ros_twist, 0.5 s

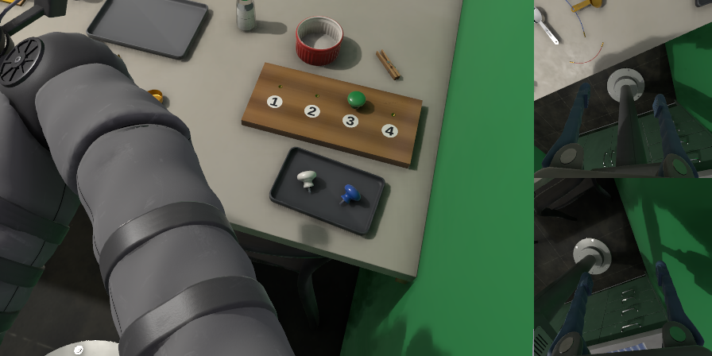R 241 -480 239, 0 0 -100, 0 -100 0, 124. L 415 -29 198, 0 0 -100, -33 -94 0, 124. Camera 275 -446 710, 41 24 -88, 51 -86 0

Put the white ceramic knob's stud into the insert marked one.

right_twist: {linear: {x: 0.065, y: 0.017, z: -0.019}, angular: {x: -0.02, y: 0.00, z: 0.13}}
right_gripper: {position: 0.111}
left_twist: {linear: {x: 0.000, y: 0.053, z: 0.000}, angular: {x: 0.00, y: 0.00, z: 0.00}}
left_gripper: {position: 0.124}
